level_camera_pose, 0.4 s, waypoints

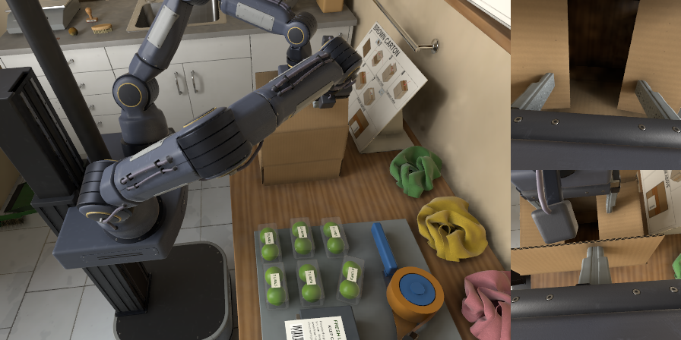R 137 515 753, -4 82 57, 100 -1 8, 0. L 98 591 857, 0 100 0, -100 0 -8, 110. Base. Camera 1657, -3 71 71, 100 5 0
R534629438496582557600499508000 L525648464500600500400500492110 B500500500

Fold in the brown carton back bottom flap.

R533637447495582558600499509000 L525648464500600499400500492110
